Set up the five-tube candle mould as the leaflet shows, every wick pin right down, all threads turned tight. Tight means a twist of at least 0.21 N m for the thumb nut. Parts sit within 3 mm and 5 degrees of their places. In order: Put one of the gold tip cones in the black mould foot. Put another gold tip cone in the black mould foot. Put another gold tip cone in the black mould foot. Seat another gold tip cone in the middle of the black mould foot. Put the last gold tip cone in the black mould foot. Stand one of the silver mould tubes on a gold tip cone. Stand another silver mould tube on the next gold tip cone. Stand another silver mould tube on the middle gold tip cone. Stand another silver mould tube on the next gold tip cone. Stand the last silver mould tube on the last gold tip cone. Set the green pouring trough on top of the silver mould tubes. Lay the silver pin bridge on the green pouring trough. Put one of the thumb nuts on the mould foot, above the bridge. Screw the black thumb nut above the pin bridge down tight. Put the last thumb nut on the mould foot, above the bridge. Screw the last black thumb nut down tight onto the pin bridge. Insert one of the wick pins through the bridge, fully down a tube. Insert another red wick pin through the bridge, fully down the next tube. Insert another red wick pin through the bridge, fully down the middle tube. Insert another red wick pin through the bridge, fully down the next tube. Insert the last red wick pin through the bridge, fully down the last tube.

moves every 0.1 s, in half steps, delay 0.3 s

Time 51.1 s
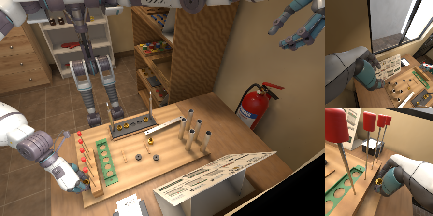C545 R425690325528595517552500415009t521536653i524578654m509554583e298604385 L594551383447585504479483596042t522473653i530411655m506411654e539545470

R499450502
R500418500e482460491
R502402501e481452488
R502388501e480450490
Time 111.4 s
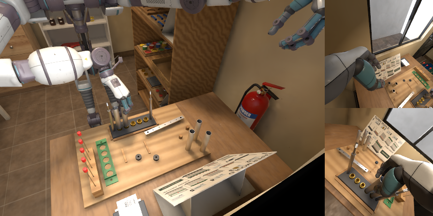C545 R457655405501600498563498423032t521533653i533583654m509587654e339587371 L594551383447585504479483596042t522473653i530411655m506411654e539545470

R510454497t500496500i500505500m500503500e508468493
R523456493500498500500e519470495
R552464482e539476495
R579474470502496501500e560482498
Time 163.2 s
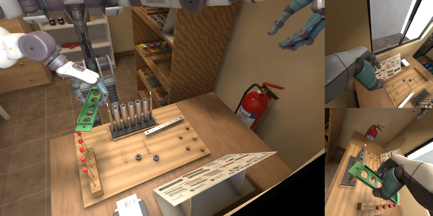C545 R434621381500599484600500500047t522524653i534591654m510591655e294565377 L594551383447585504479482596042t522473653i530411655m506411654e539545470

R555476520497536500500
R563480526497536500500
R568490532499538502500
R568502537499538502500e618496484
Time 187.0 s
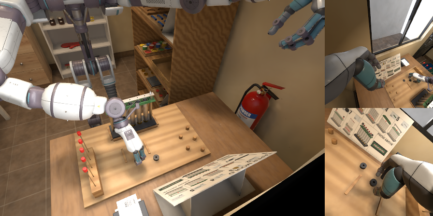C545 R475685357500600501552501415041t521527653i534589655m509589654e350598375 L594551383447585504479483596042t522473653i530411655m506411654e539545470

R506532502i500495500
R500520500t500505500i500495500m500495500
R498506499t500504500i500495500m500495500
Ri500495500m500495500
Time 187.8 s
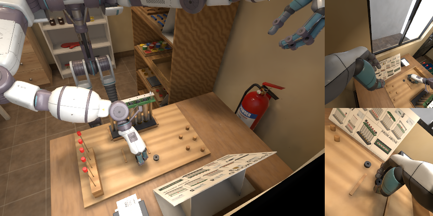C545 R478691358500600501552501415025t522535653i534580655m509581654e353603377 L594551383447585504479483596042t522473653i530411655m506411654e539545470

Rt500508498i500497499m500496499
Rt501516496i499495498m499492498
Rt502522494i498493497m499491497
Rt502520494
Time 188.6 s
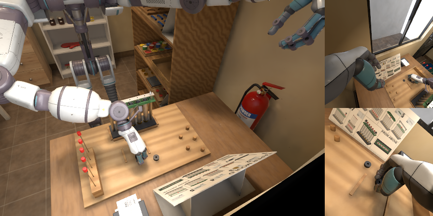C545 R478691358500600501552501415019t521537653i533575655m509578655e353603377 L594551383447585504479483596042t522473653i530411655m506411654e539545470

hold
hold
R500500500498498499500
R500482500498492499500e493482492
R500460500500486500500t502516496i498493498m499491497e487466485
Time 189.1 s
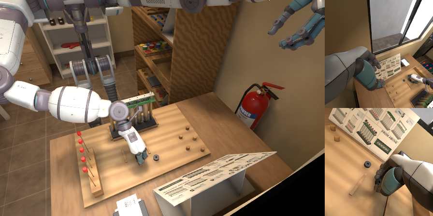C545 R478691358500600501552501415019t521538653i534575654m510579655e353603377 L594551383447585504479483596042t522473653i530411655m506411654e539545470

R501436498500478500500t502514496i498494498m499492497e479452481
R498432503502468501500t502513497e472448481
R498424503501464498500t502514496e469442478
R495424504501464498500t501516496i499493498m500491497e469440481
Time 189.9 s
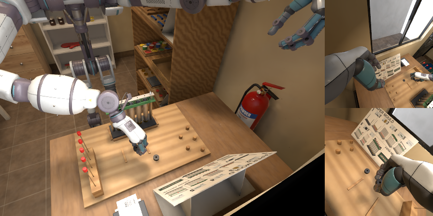C545 R477670359501600500577499436018t523538653i533574654m509579655e346588371 L594551383447585504479482596042t522473653i530411655m506411654e539546470

R481418525503464500500e466438492
R474418533503464500500
R470424540502464501500
R467430543502464501500
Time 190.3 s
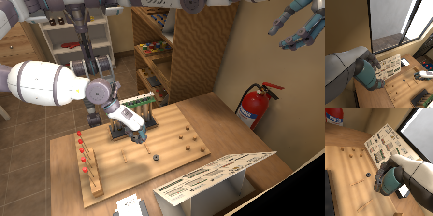C545 R475654362500600499591500459018t523538653i533574654m510579655e340575369 L594551383447585504479483596042t522473653i530411655m506411654e539546470

R464438543503464500500
R462444544504464501500
R456456547503462502500e462472504
R449466549502462501500
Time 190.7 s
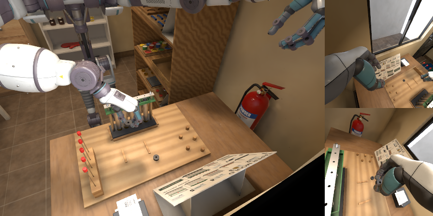C545 R468638371501600499599499484018t523538653i533574654m510579655e332564368 L594551383447585504479483596042t522473653i530411655m506411654e539545470

R441478553502464501500
R432490559503464502500
R428502561503464502500e447508510
R429510559502466501500e449510511
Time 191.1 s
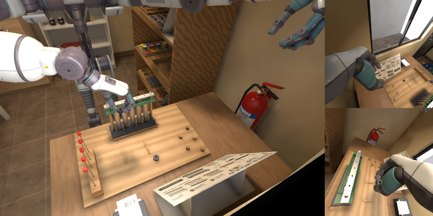C545 R459629381501600499599499511018t523538653i533574654m510579655e323559369 L594551383447585504479483596042t522473653i530411655m506411654e539545470

R444514547502474501500e460512510
R462514534503482502500
R482510517
R494506505t499515496i499495499m499490496
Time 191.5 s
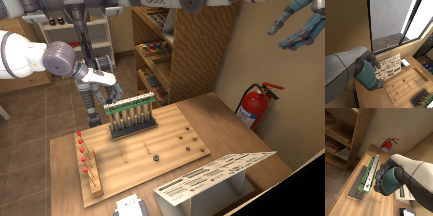C545 R444630393501600499594499535018t523538653i533574654m510579655e311560371 L594551383447585504479483596042t522473653i530411655m506411654e539545470

Rt498512497i500497499m499491497
hold
R500502500
R500510503502498501500
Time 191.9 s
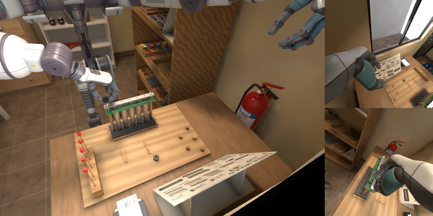C545 R441631397500600500591499540018t522538653i533574654m509579655e307562372 L594551383447585504479483596042t522473653i530411655m506411654e539545470

R499518504
R499522504502500501500
R500520503
R500518500
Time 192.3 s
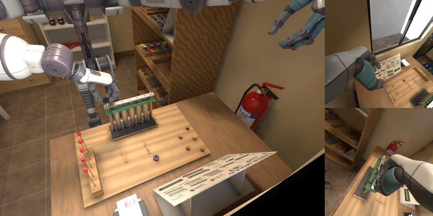C545 R441633397500600501591500541018t522538653i534573654m509579655e308562372 L594551383447585504479483596042t522473653i530411655m506411654e539545470

R500518500
hold
R500504500t499513496m500490496
Rt500516496i499496499
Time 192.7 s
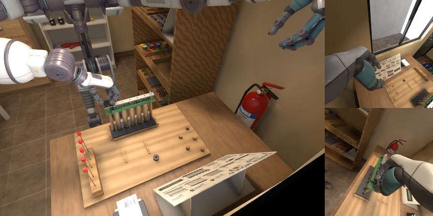C545 R441637397499600502591500541018t522538653i534574654m509579655e308565372 L594551383447585504479483596042t522473653i530411655m506411654e539545470

Rt500517495i499495498m499489495
R501502498500502500500i499495499
R502502497498516499500t499514496i499497499m499491496
R502500497496532499500t499513497m500492497
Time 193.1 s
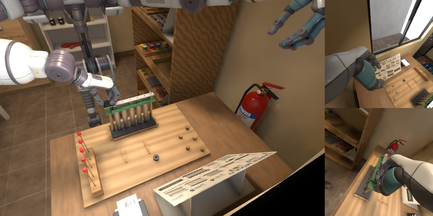C545 R441638397500600502591500541018t522538653i534573654m510579655e308566372 L594551383447585504479483596042t522473653i530411655m506411654e539545470

R501500496497546500500t498512497i499498499
R502502494498558499500t498511497e484510505
R501502496498564499500t498510497m500492497
R501500496498568499500
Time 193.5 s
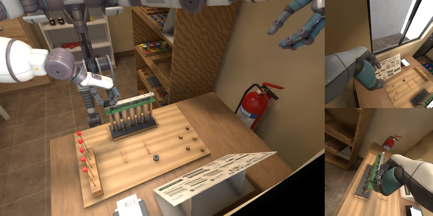C545 R441638398500600500596500526018t522538653i534574654m509579654e307565372 L594551383447585504479483596042t522473653i530411655m506411654e539545470

R501500496498570499500t498511497
R501500496498576499500t498512497m499491497
R501500496498582499500t499514496i499496499m499490496e543536493
R498500496498588499500
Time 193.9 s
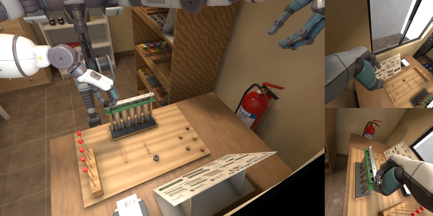C545 R441638398499600501598501480018t522538653i533574654m510579654e305568373 L594551383447585504479483596042t522473653i530411655m506411654e539546470

R498500496497588500500t498513496e581530489
R500498497497574500500t498512497
R498498499499552502500t498511497m499491497
R496502499499528502500t499505499i500498500m500496499
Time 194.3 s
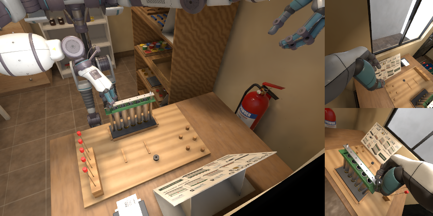C545 R441638397501600501569500427018t523538653i533575654m510579654e313576372 L594551383447585504479483596042t522473653i530411655m506411654e539545470

R496504499t500501500i500501500m500501500
R496504499498490503500t501500500
R497504500500474503500t500500499i500502500m500501500e476484499
R497504500500450503500t499499500m500501500
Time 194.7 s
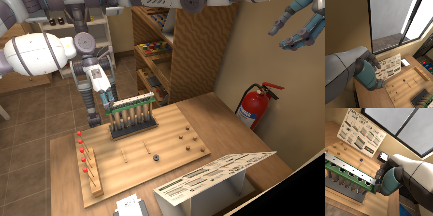C545 R442638397501600500541500409019t523537654i534575655m510579655e325581371 L594551383447585504479483596042t522473653i530411655m506411654e539545470

R496504499502424501500t499498500i500502500m500502500e420466506
R497502500500410500500t498495500i500506500m500505500
R497498500501408498500i500507500m500503500
R497498500503414500500t498497500m499501500e444456510
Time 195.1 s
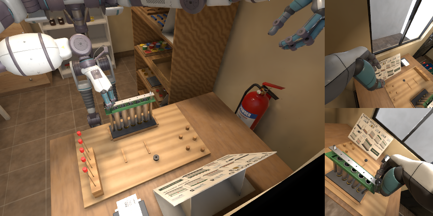C545 R441639397499600500563500422023t524535653i534577655m510581655e321579371 L594551383447585504479483596042t522473653i530411655m506411654e539545470

R498498499503420500500t499500500
R502500501504424498500i500500499e486444499
R503500500504430498500i500499500
R502498497501436498500
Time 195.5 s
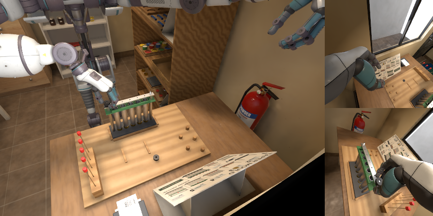C545 R440639397498600499597502474033t522531653i534584655m509584655e307571373 L594551383447585504479483596042t522473653i530411655m506411654e539546470

R501498498503436500500
R500500500503434500500
R502498501503434500500e527554498
R504498501503436500500t500503500i500497500m500498500
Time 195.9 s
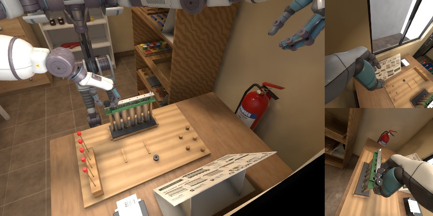C545 R441639397499600499597501524031t522532653i534584655m509584655e307562372 L594551383447585504479483596042t522473653i530411655m506411654e539546470

R504500501503444500500t500506500i500494500m500495500
R504498501501458498500i500494500m500495500
Rt500502500i500495500m500495500
R503498500500500500500t500505498i500498499m500499499
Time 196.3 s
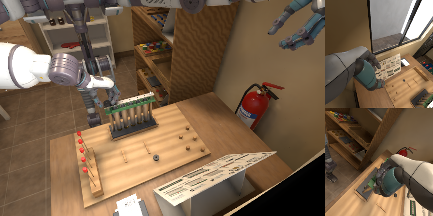C545 R440638397500600499576501565029t522533653i534582655m509583655e312569371 L594551383447585504479483596042t522473653i530411655m506411654e539545470

R502500501500516500500t500512497i499496499m500496498
R502500501501530498500t500517495i499495498m500494497
R503498500501550498500i499495498
R503498500500564497500t501517495i499495498m500493497
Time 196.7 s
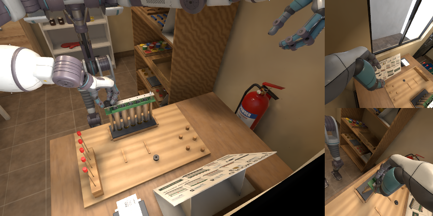C545 R441638397500600500569500572022t522535653i534577654m509579655e316571371 L594551383447585504479483596042t522473653i530411655m506411654e539545470

R502498501498570499500t501517495i499494498
R502498501498568499500e468496508
R503498500500568497500
R503498500500568497500
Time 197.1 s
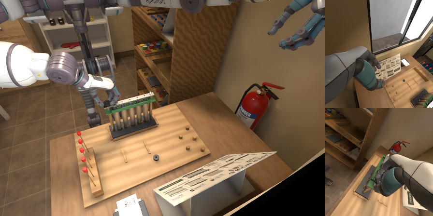C545 R441639397499600500591501541020t522537653i534576654m509579654e309569372 L594551383447585504479483596042t522473653i530411655m506411654e539545470

R503498500500568497500
R503498500500570497500
R503496500498578499500e528534496
R501496498498586499500
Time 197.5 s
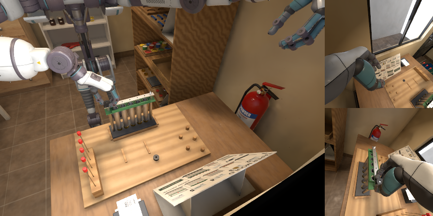C545 R441639397499600500600501492020t522537653i534576654m509579654e305570373 L594551383447585504479483596042t522473653i530411655m506411654e539545470

R502496497498590499500e570536488
R501496498500590500500
R501496498499574502500
R501496498498550503500t501513497i499495499m499494498e566514495
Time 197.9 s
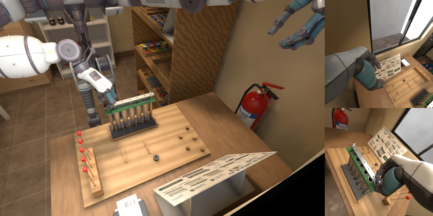C545 R441639397501600501579500439020t522538653i534576654m509579654e309578373 L594551383447585504479483596042t522473653i530411655m506411654e539545470

R500496500498526503500t500505499i500498499m500498499
R498496499498506503500t500500499i500501500m500501500
R497498500498486503500t500500499
R498498499499470502500i500501500m500501500
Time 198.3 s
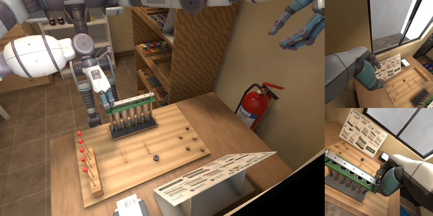C545 R441639397501600501543500410020t522537653i534576654m509579654e324585372 L594551383447585504479483596042t522473653i530411655m506411654e539546470

R498500499502444501500t500499500i500501500m500501500
R497502500502422501500t500498500i500503500m500503500e420464506
R496502499500410500500t500498500
R496500499502408501500m500501500
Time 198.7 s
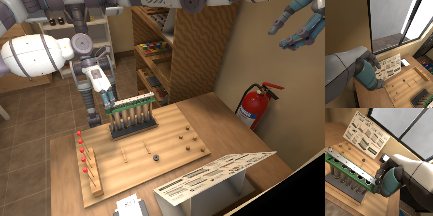C545 R441638397500600500555500416024t522535653i534578654m509581654e323583372 L594551383447585504479483596042t522473653i530411655m506411654e539545470

R497500498503414500500i500503500e451454508
R498500499503420500500
R498502499503426500500m500501500e490446497
R500500500503430500500t499499501i500501500
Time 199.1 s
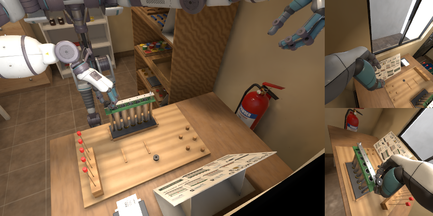C545 R441639397499600499594501466028t522533653i534580654m509583654e308576373 L594551383447585504479483596042t522473653i530411655m506411654e539546470

R502498497503434500500
R501500498504434501500
R500500500504432501500e529522495
R500500500503432500500t500502500m500499500e532558497
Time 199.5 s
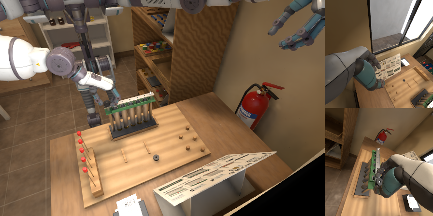C545 R441639397500600498598501518030t522533653i534583654m509584654e306565373 L594551383447585504479482596042t522473653i530411655m506411654e539546470

R502500501503440500500t500505500i500497500m500496500e537562498
R499502502502452501500t500506500i500496500m500495500
R502498501502470501500t500505500m500495500
R502500501502490501500t500500499i500496500m500495500
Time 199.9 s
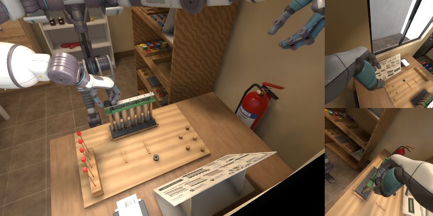C545 R441638397501600499579500561030t521533653i534583654m509584654e311570372 L594551383447585504479483596042t522473653i530411655m506411654e539545470

R500502503502510501500t500503499i499501500m500499500
R500500503502524501500t500511497i499498499m500497498
R500500500500542500500t501518495i499496498m499495497e469476504
R500500500500560500500t502521494i499493498m499493497e461460505
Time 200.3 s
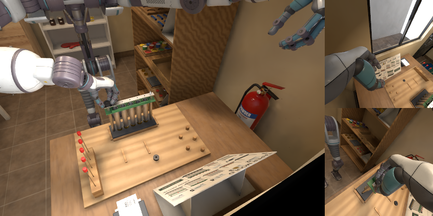C545 R441638397501600500568500573023t522535654i534578654m509579655e315575371 L594551383447585504479483596042t522473653i530411655m506411654e539546470

R502498501498568499500m499492497
R500498503500568497500e461508511
R500498503500568497500
R502498501500568497500
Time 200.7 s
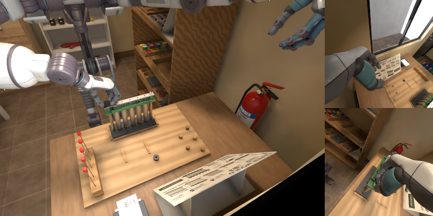C545 R441639396499600500589501546019t522538653i533577653m509579654e310570372 L594551382447585504479483596042t522473653i530411655m506411654e539545470

R502498501498570499500
R502498501498572499500
R502498501498578499500
R503496500498584499500
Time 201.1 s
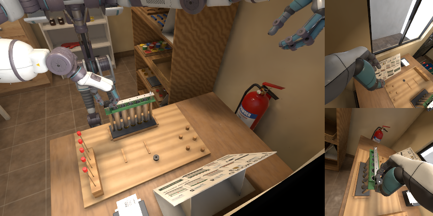C545 R441639397500600500600500497019t521538653i533577653m508579654e304572374 L594551383447585504479483596042t522473653i530411655m506411654e539546470

R503496500498588499500e564542491
R503496500497592500500
R503496500497580500500e587532491
R502496501497558500500
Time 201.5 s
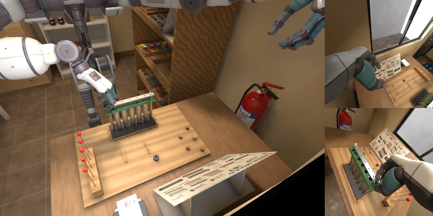C545 R441639397500600501582501443019t521539653i533577654m508579654e308580374 L594551383447585504479483596042t522473653i530411655m506411654e539546470

R502496501498534503500
hold
hold
R500496500499500502500
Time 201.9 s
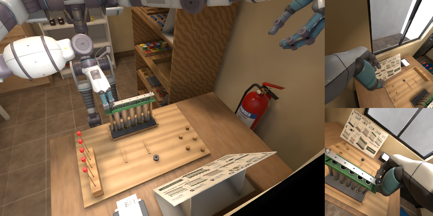C545 R441639397502600501544500410019t521539653i533577654m508579654e322588373 L594551383447585504479483596042t522473653i530411655m506411654e539546470

Rt503516496
Rt501508498i500497499m500496498
R500496500500496500500t499500500i500501500m500499500
R500496500500488500500t500499500m500501500
